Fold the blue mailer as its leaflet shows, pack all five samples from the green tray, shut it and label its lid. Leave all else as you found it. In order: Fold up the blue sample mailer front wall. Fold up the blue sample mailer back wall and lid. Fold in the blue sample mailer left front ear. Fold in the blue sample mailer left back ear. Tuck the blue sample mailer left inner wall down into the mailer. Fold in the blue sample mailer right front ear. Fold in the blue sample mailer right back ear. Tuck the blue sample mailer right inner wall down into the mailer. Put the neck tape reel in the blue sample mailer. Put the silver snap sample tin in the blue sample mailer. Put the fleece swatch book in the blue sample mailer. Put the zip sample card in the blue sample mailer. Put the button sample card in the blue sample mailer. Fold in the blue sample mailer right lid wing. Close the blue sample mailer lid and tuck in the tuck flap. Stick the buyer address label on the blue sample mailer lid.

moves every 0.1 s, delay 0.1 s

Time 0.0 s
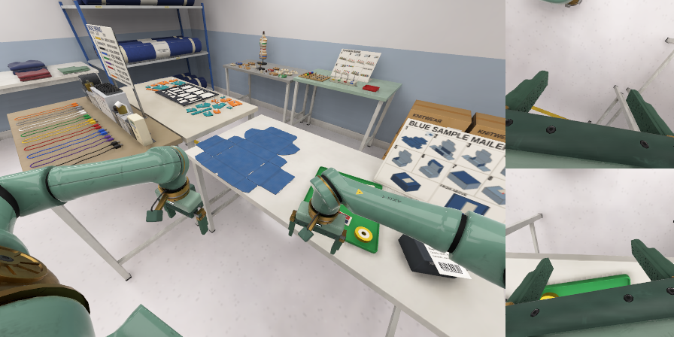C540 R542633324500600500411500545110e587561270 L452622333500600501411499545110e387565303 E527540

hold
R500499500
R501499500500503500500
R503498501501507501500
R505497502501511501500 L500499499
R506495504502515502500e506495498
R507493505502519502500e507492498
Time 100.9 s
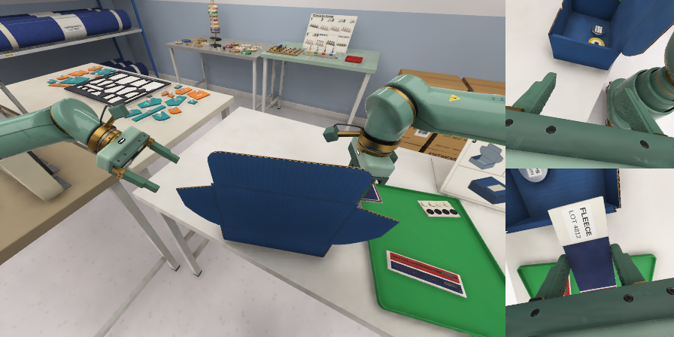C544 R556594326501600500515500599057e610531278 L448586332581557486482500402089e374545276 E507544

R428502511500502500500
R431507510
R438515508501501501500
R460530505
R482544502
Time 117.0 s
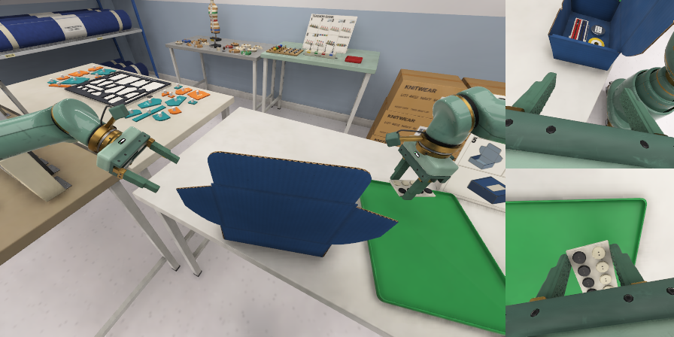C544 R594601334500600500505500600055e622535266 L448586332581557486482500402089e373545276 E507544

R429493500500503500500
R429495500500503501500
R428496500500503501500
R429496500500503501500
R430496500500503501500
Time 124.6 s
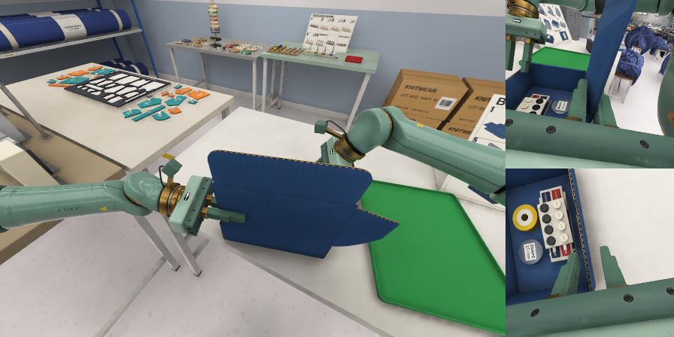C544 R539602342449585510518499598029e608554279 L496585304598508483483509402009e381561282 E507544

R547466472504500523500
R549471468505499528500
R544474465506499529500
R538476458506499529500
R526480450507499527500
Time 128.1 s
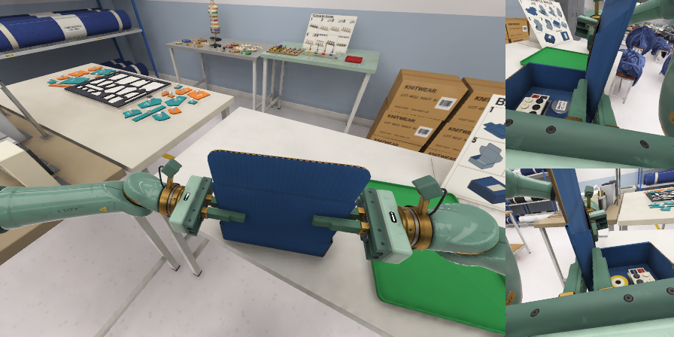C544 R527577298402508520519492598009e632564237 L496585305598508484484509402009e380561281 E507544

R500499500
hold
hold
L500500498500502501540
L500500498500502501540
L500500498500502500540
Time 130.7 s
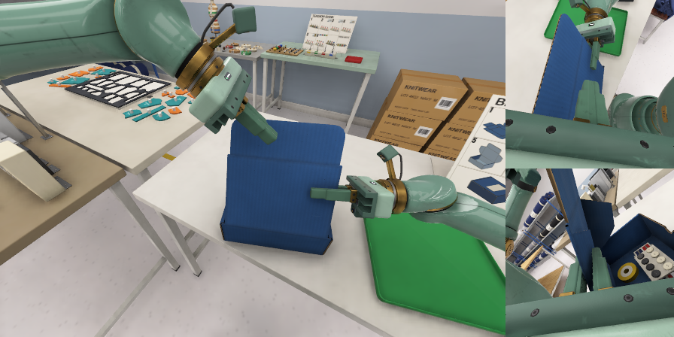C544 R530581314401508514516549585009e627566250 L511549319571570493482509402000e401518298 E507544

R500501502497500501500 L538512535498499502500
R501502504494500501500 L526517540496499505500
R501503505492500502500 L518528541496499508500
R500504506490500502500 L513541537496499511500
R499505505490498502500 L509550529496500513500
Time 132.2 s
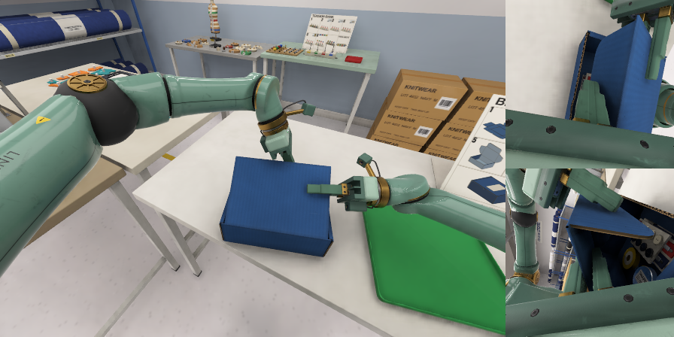C544 R531591323401506509510587549009e622567258 L527594341543587475483481403000e446534312 E507544

R501511507487501503500 L501503507
R501512505487501503500 L499488511
R501510504490501502500 L491474508501500500500
R501506502 L479464497502500500500
R500501500498501501500 L473469483507500500500e453469498
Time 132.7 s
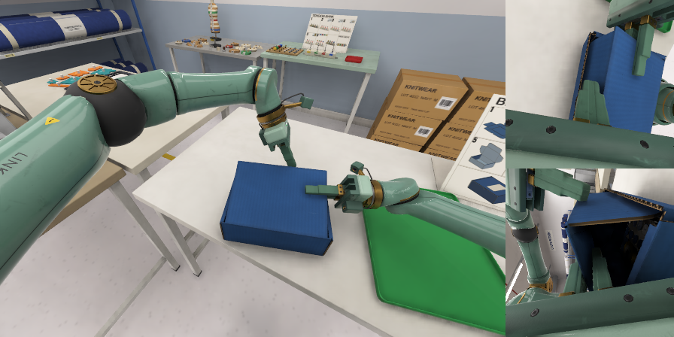C544 R531596326400504509507595531009e620569261 L525589345543587475483481403000e450534311 E507544

L477486470514500499500e447471495
L484502461518500499500e452475491
L487510456519501499500
L487515456519501499500
L490522465513501499500
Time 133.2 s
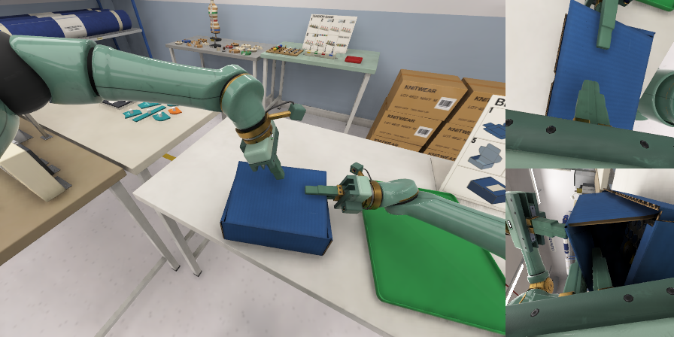C544 R532596326401504509507595531009e620570261 L516587328544590501483509402000e427521308 E507544

L495526480
L499521492500500500500
hold
R500499499500500501500
hold
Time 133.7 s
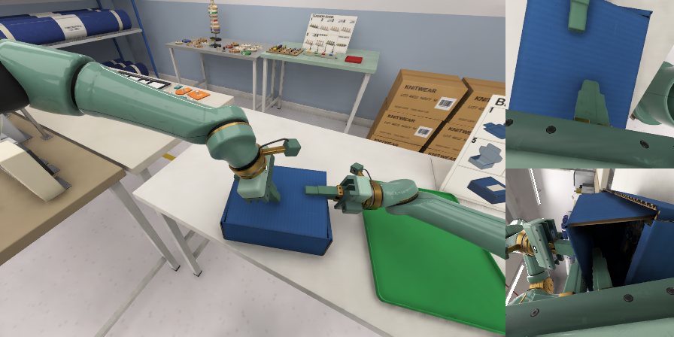C544 R532596326401505510507595530009e620570261 L514595321545589508483518403000e423520307 E507544

R500498499500500501519
R499496498
R500493497
R511493496
R525495494
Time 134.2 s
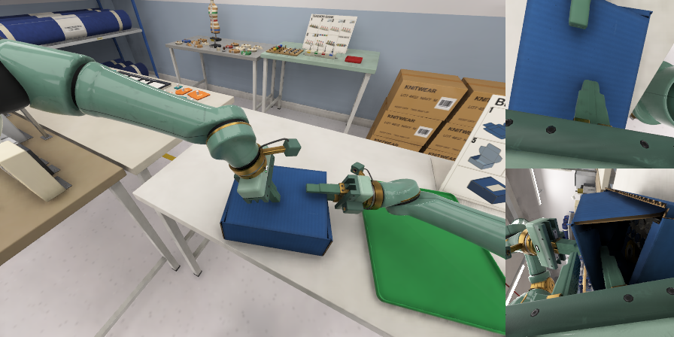C544 R532595325401504510507595530028e620569260 L514595321544589508483517403000e423520307 E507544

R534497493
R536498493
R535498494
R535499494
R534495493 L500505501
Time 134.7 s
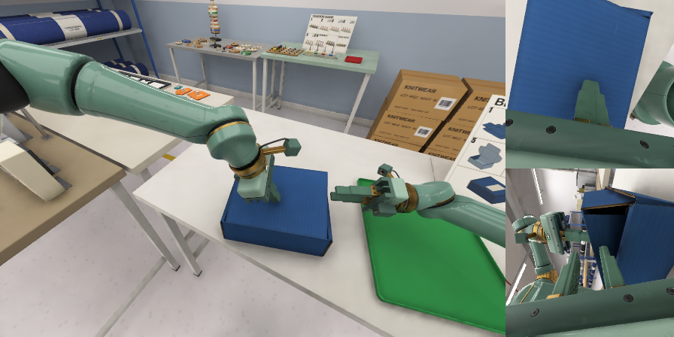C544 R551593322401504510507595530028e627565252 L514595321544589508483517403000e423520307 E507544

R533490493500500500504 L500509503
R532486492496501499500 L500511503
R532485491490503498500 L500510502
R531485488482506497500 L500509502
R530485486474510496500 L499510502
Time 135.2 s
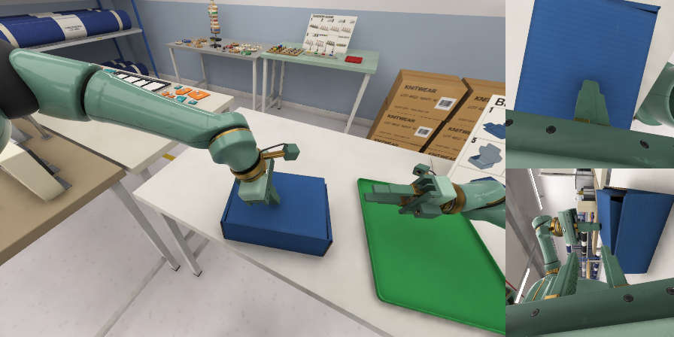C544 R567588318401507513509597520032e631560245 L514599322545589508483517403000e424522308 E507544

R529485484468512494500 L499509501
R528485484466512494500 L499507500
R520489489475509496500 L500503500
hold
R501499500
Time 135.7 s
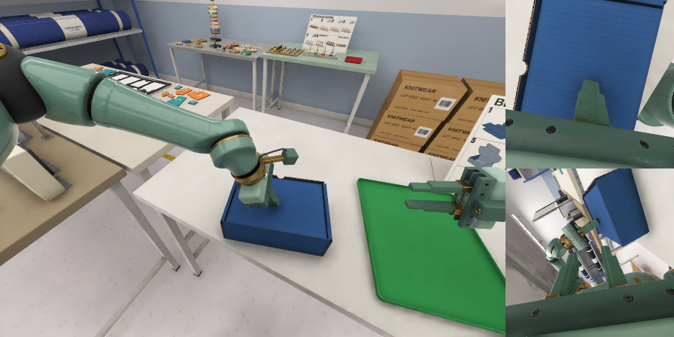C544 R580581312406524524517594470032e637549229 L514602323545589508483517403000e424524309 E507544

hold
hold
R500500500500500500500 L495479501
L487459501500500499500
R499499499 L468458501499500497500
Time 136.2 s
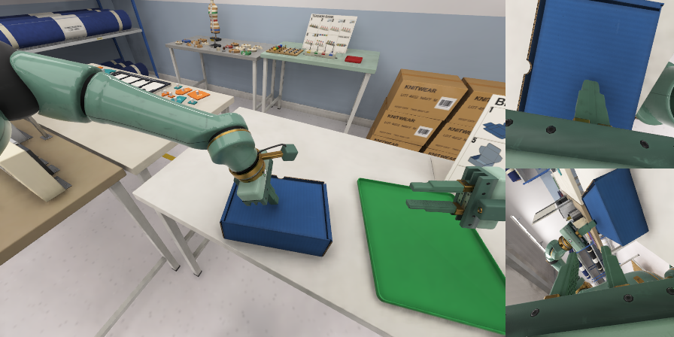C544 R580582311406524523517594470032e637549228 L513596323545589508483517403000e423522308 E507544

Re500501500 L450474501498499496500e444495478
L440484503498499495500e438505472
Re500501500 L440488503497499494500e439511467
L439488502497500494500
L439488502498500495500
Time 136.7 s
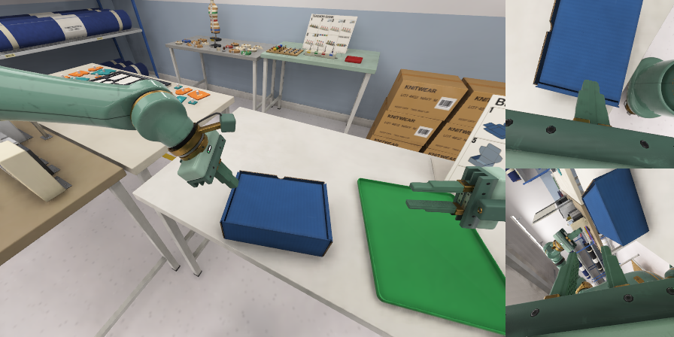C544 R580581311406524523517594470032e637549229 L486585324552585506486516402000e396520295 E507544

L438488503498499495500
L442489502497499495500
L463493501498500497500
L486497500
hold
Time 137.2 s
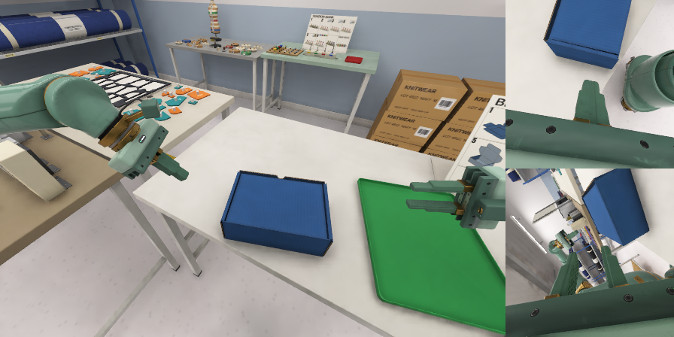C544 R580581311406524524517594470032e637549229 L461580325559581504488514402000e375529276 E507544

hold
hold
B499496496
B497489490
B494481482
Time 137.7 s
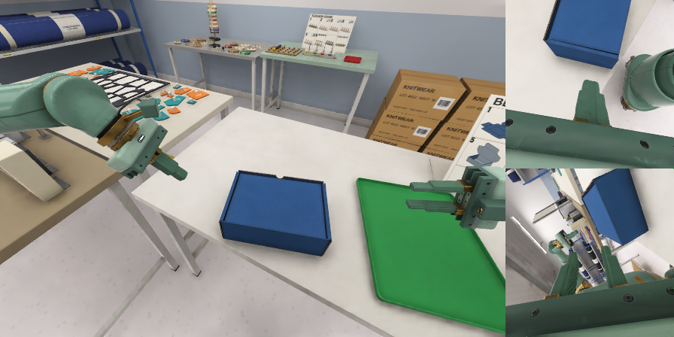C544 R580581311406525523517594470032e637549229 L461580325558581504488514402000e375529275 E507544

B491474475
B489467469
B487461463
B485456459
B483452455
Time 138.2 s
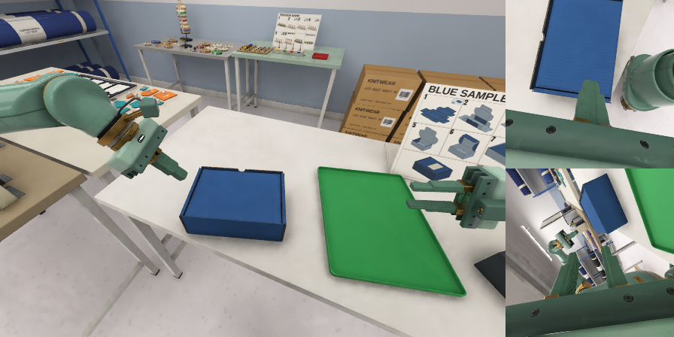C544 R580581311406524524517594470032e635549231 L461580325558581504488514402000e372529275 E507544

B482450452
B482449450
B483449452
B483451454
B484453456
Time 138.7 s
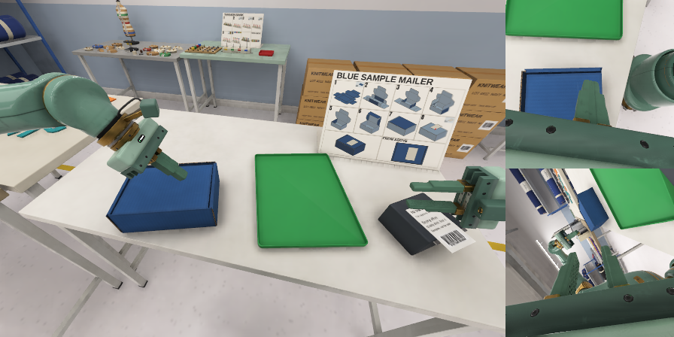C544 R580581311406524524517594470032e634549232 L461580325558581504488514402000e371529275 E507544

B485457460
B487463465
B490469470
B493476477
B495483484
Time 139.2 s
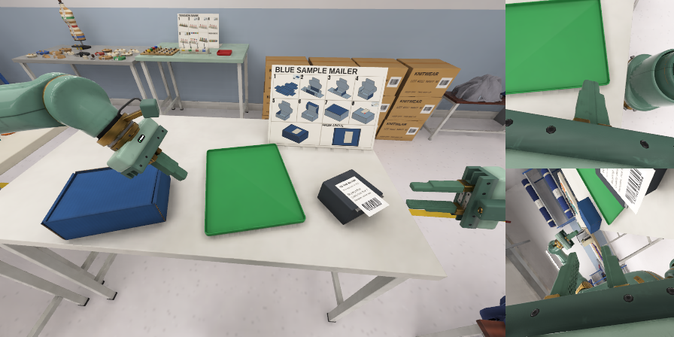C544 R580581311406524524517594470032e635549231 L461580325558581504488514402000e372529275 E507544

B497492493
hold
hold
hold
hold
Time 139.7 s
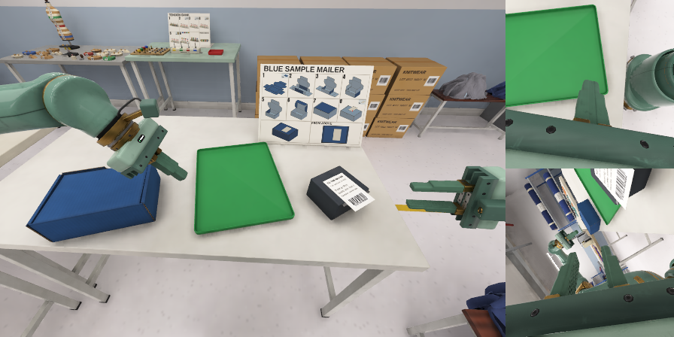C544 R580581311406524524517594470032e637549228 L461580325558581504488514402000e375529276 E507544

hold
hold
R496524502
R492548504
R489560510
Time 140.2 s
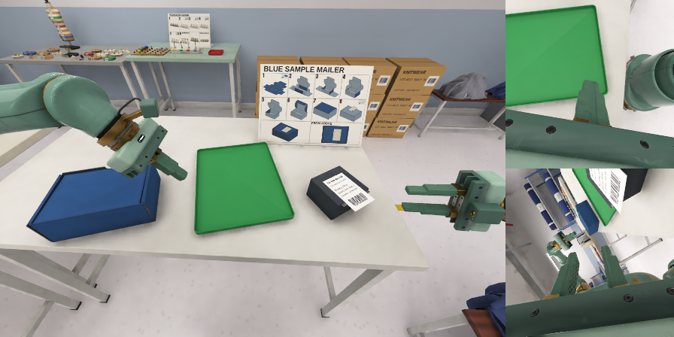C544 R579588312406524523517594470032e637550230 L461580325558581504488514402000e375529276 E507544

R489553515500501500500
R492534511
R497513504
R500501500
hold
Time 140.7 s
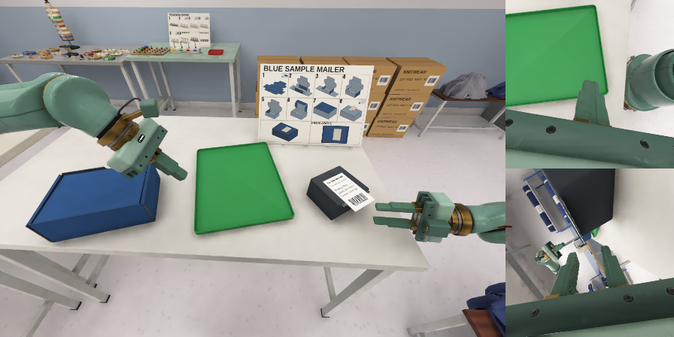C544 R575606316406524524516594470032e633560239 L461580325558581504488514402000e375529276 E507544

R499499502500500500494
R494499511
R488499520
R487499522
R489499518
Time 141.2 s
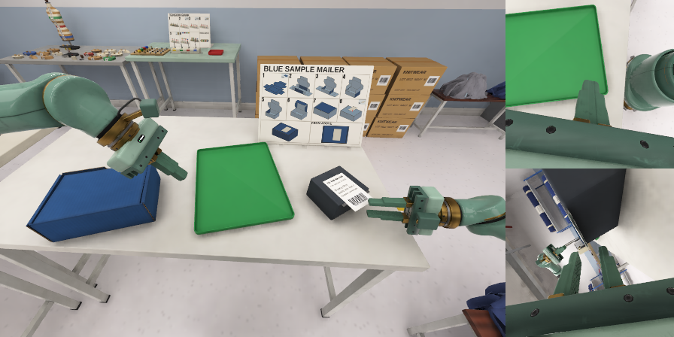C544 R572606322406524524516594470026e632561243 L461580325558581504488514402000e375529276 E507544

R495500509
R498500502
hold
R500499500500500500474
hold
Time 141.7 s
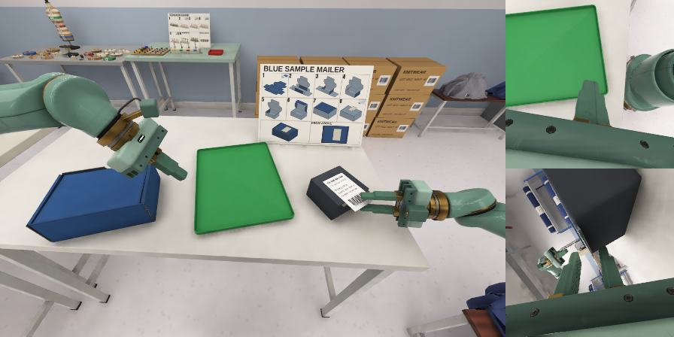C544 R570606325406524524517594470026e630563247 L461580325558581504488514402000e375529276 E507544

hold
R500504498499501499500
hold
hold
R500504499
R500499499
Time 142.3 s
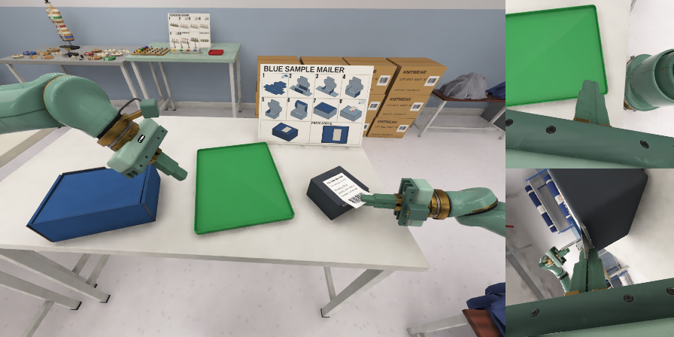C544 R570604326406523524516595472000e630562247 L461580325558581504488514402000e375529276 E507544

R499492500
R499482501
R499474501
R500469498e506483495
R501464496
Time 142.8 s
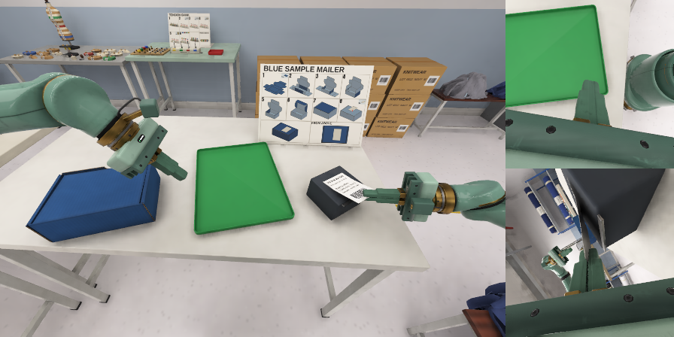C544 R569598326406524524517594470000e631560245 L461580325558581504488514402000e375529276 E507544

R503461495
R503461494
R501475496
hold
R500499500
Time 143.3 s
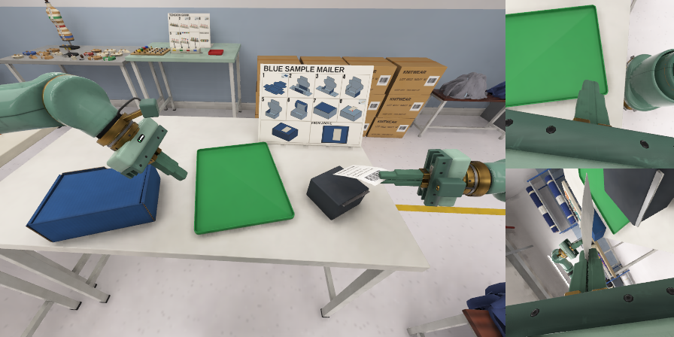C544 R570580324406525525517594470000e634552241 L461580325558581504488514402000e375529276 E507544

hold
hold
B499502499
B497506497
B495512495
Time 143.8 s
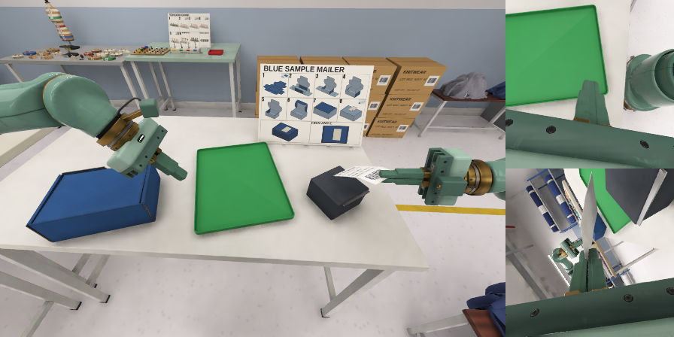C544 R570581324406524524516594470000e633552240 L461580325558581504488514402000e374529276 E507544

B493517494
B491522492
B489526490
B488530488
B486535486
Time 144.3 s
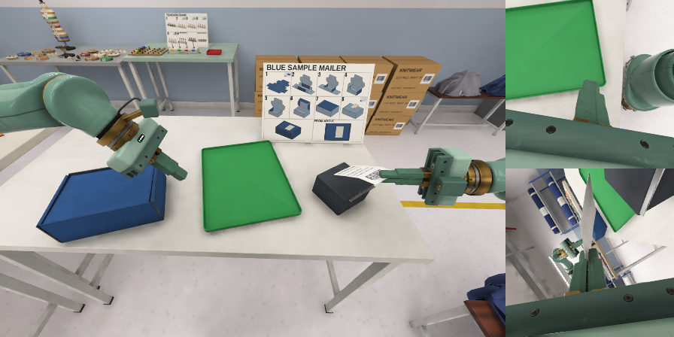C544 R570581324406524524516594470000e634552241 L461580325558581504488514402000e374529276 E507544

B484539485
B483542484
B482546482
B481548481
B479551480
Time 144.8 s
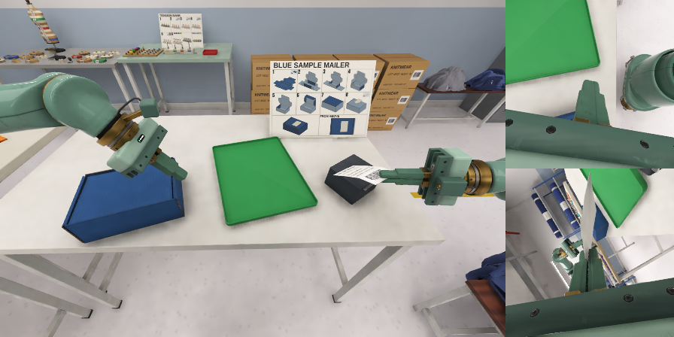C544 R570581324406524524516594470000e634552241 L461580325558581504488514402000e375529276 E507544

B478554480
B478555479
B478555479
R501500500 B478556479
B478557478
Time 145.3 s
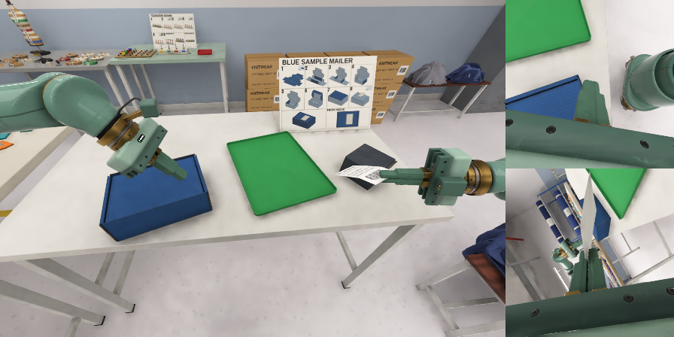C544 R570581324406524525517594470000e634552241 L461580325558581504488514402000e375529276 E507544

B478557478
B478556479
B479553480
B479551480
B479551480
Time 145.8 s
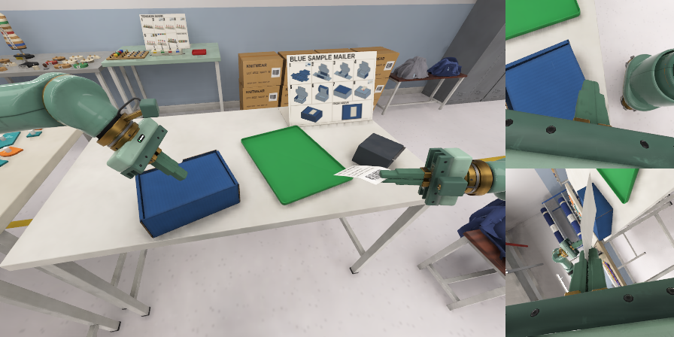C544 R571580324406524525517594470000e634552241 L461580325558581504488514402000e375529276 E507544

B481548481
B482545483
B483541484
B485537486
B486534487
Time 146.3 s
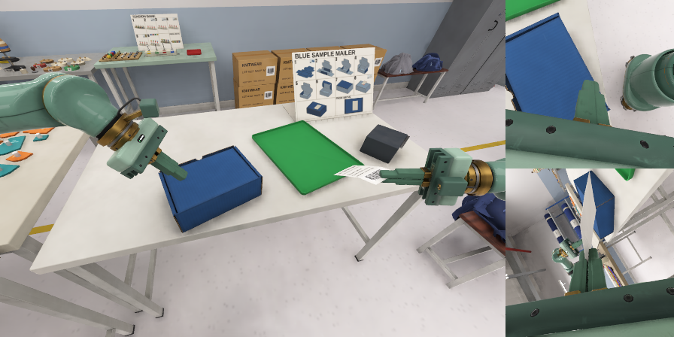C544 R570581324406524525517594470000e632552240 L461580325558581504488514402000e373529276 E507544

B488530489
B490525490
B492520492
B494515494
B496510496
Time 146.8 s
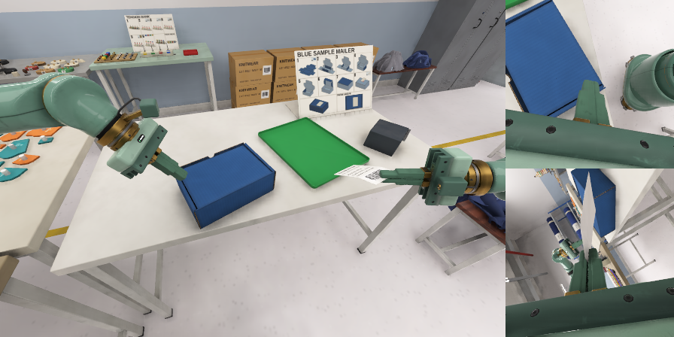C544 R570581324406524525517594470000e634552241 L461580325558581504488514402000e375529276 E507544

hold
hold
hold
hold
hold
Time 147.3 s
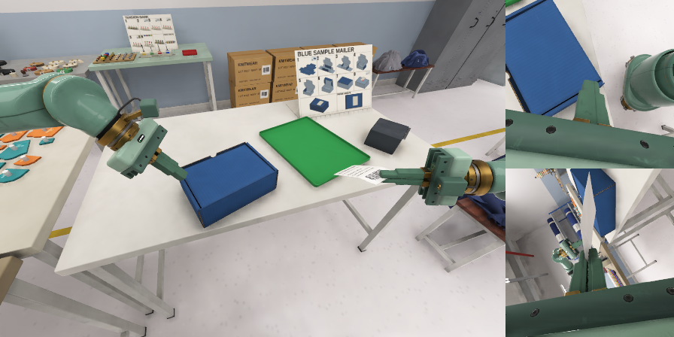C544 R570581324406524524516594470000e634552241 L461580325558581504488514402000e374529276 E507544

R476498505500499500500
R452497510500498500500
R438496513500498500500
R440496512500498500500
R440496512
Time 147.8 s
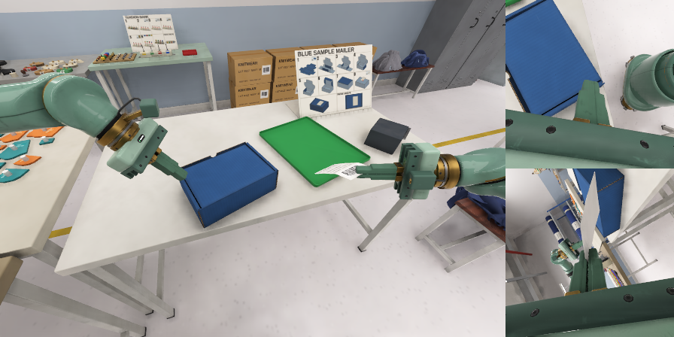C544 R555580328406524522517594470000e631554248 L461580325558581504488514402000e375529276 E507544

R440496512500499500500
R439496512500498500500e477500537
R440496512 L500500503
R439496513500499500500 L504502523500500502500
R440496513500499500500 L508506545501499505500
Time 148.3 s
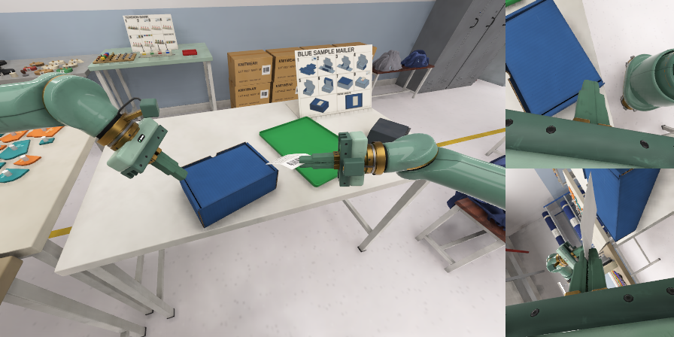C544 R524578334405524519518594471000e620555267 L461580325558581504488514402000e375529276 E507544

R440496513500498500500 L510508558501499507500
R441497513 L510508560501499507500
R444503514501499500500 L510506559502499506500e543495536
R450512516501499500500 L510508555502498506500e546497534
R466524514 L514514544502498506500
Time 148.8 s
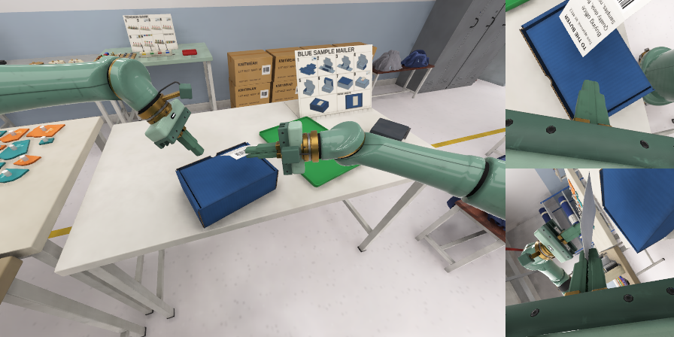C544 R493577341404524516519594472000e600556285 L466583352550587505487513402000e393526295 E507544

R484532510 L518521528502499505500
R497530504 L519527504
R500525500 L517530487
R501514498 L510528485
R500505499 L504523492
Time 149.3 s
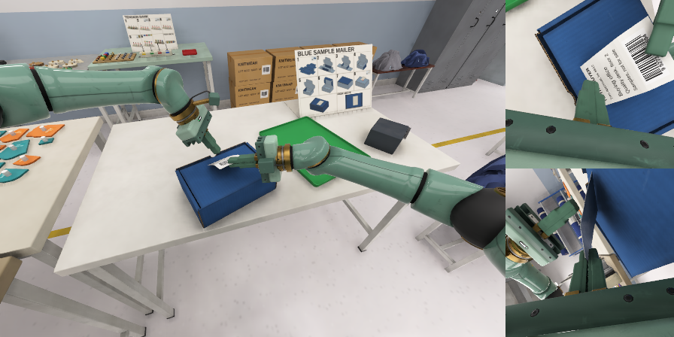C544 R484591345404524515519594472000e588565288 L474595362544590507487514402000e406529304 E507544

L501514497
hold
R500497499500500500500 L499502499
hold
hold
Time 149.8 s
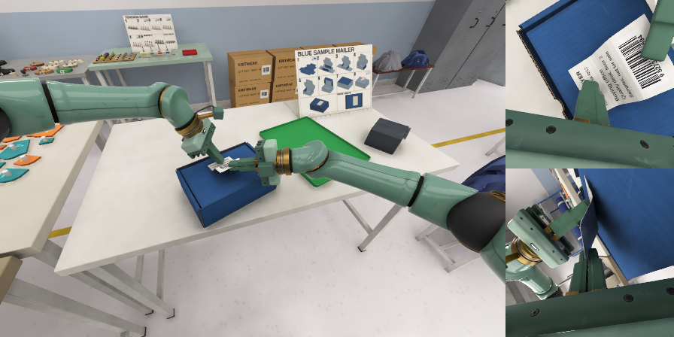C544 R484593346404524515520594472000e588566288 L475601361544589507488514402000e406532304 E507544

R501498499500500500518
hold
hold
hold
R502499496
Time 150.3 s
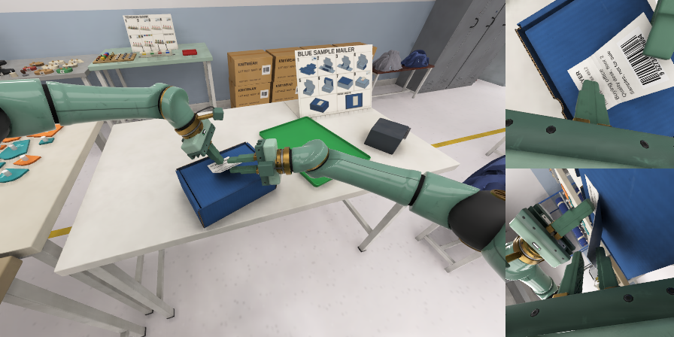C544 R484592345404525515520594472018e588566288 L475601361544589507488514402000e406532304 E507544

R512497482
R522497467500500500482
R527504461
R524515464
R515531477
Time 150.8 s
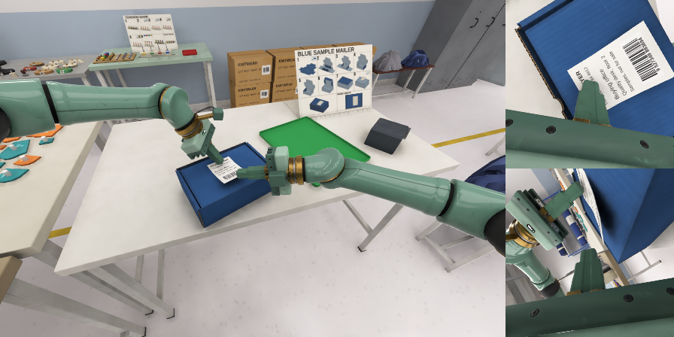C544 R491592335404525516519594472000e600565282 L475601361544590507488514402000e406532304 E507544

R505540492
R496534504
R492518510 L501500499
R494506508 L505500492
L510500485
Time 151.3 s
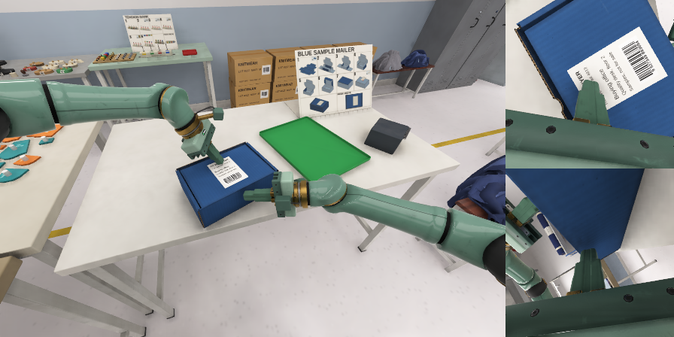C544 R494607331404524515519594472000e600575277 L475601360544590507488514402000e406532304 E507544

L513500480
L514501480
L513501480
L514501479
L514501479
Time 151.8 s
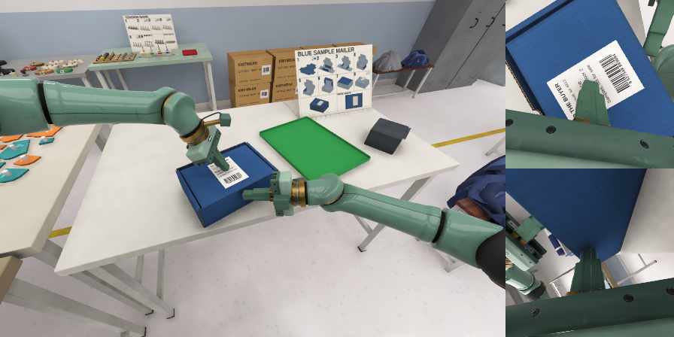C544 R493607332404524515520594472000e599576278 L481601352544590508488515402000e405530303 E507544

L514502480
L514502479
L513502480
L509502486e504496501
hold
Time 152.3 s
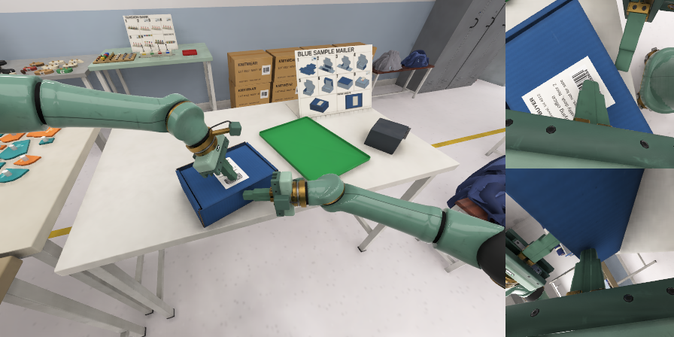C544 R494607332404524515520594472000e599576278 L487601343544590508488515402000e405528303 E507544

hold
hold
R497499501 L498502500
R496499501 L495501504
R496499501 L487494517
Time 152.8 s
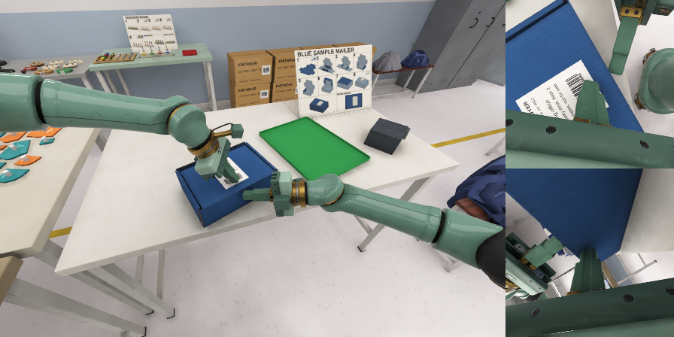C544 R493608332404524515520594472000e599576278 L487601342544590508488514402000e405527303 E507544

L478487531
L473488541
L472496542
L479507531
L488514518
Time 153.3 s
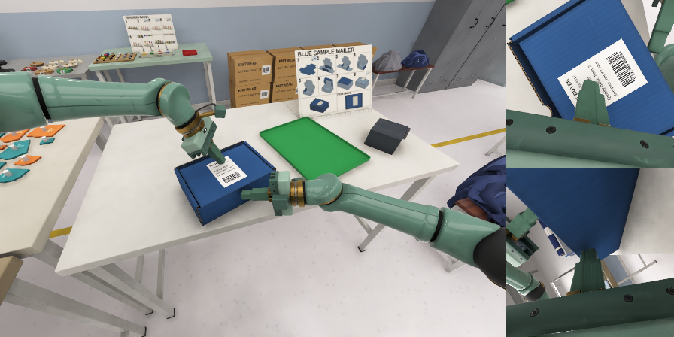C544 R493608332404525515520594472000e598576278 L476598359544590507488514402000e405530303 E507544

R499500500 L494511509
L496504505
R499499501 L497500504
L497500504
hold
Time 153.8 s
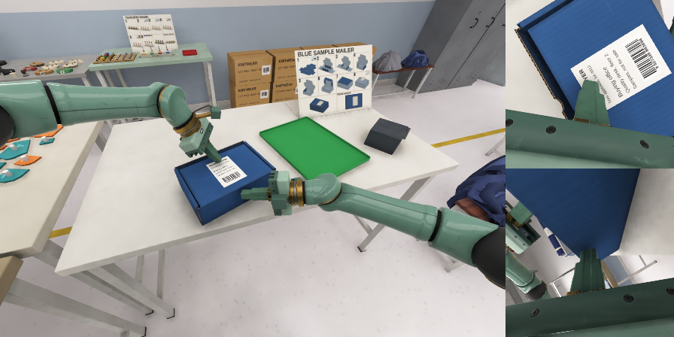C544 R492608333404524515520594472000e598576278 L473602363544590507488514402000e406533304 E507544

hold
hold
L499500502
L499501505
L498502505
R499500500 L499503503
